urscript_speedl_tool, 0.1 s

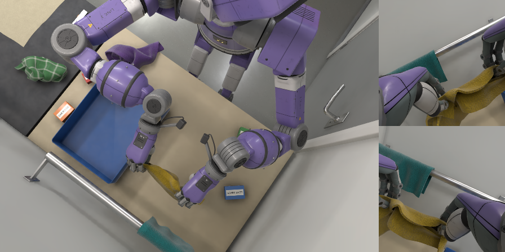R -137 1016 28, -3 91 -42, -54 -37 -76, 0, tips 13 45 122, 19 59 126, 3 58 126, -12 51 122. L -21 1018 -53, -37 90 -22, 54 40 74, 5, tips 17 -41 123, 22 -61 126, 4 -60 125, -13 -54 121. Base. Camera 1302, 0 99 15, 100 0 0

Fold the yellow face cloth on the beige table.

speedl(in_tool([0.005, -0.008, -0.010, 0.00, 0.00, 0.00]), a=5) # right
rq_move(255) # right
set_thumb([0.000, 0.000, 0.000]) # right
set_index([0.000, 0.000, 0.000]) # right
set_middle([0.000, 0.000, 0.000]) # right
set_ring([0.000, 0.000, 0.000]) # right
speedl(in_tool([-0.001, -0.014, -0.019, 0.00, 0.00, 0.00]), a=5) # left
rq_move(255) # left
set_thumb([0.000, 0.000, 0.000]) # left
set_index([0.000, 0.000, 0.000]) # left
set_middle([0.000, 0.000, 0.000]) # left
set_ring([0.000, 0.000, 0.000]) # left
set_base([0.000, 0.000, 0.00])
